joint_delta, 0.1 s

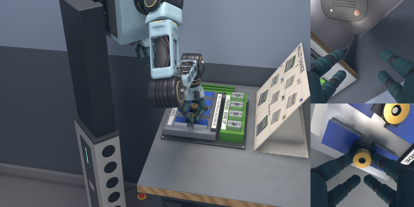R joints -31 37 -25 131 10 -92 56, 201 -229 49, -3 -13 -99, 97 -25 0, 22, tips 18 -19 131, 19 19 131, -19 10 128, -19 -10 129. L joints -15 43 -33 137 24 -97 -35, 242 181 104, 0 0 -100, -8 100 0, 52, tips 19 34 131, 19 -34 131, -19 -34 131, -19 34 131. Torso joints 938. Base. Camera -548 -1219 922, 42 72 -55, 85 -52 -3

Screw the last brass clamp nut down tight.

R450367588494470459733485t500506498i500491497m500500500r500500500 L499501501500500501500499i500500500m500500500r500500500 B500500500
